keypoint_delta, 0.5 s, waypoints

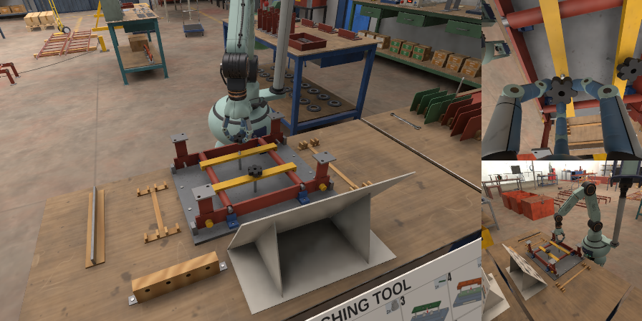R -24 520 869, 0 100 0, -30 0 -95, 34, tips 0 -25 146, 21 13 145, -22 12 146. Base. Camera 676, -2 58 81, 100 4 0

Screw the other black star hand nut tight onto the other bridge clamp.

R499504498495500487503500515t500516494i483491492m520487490 B500500500
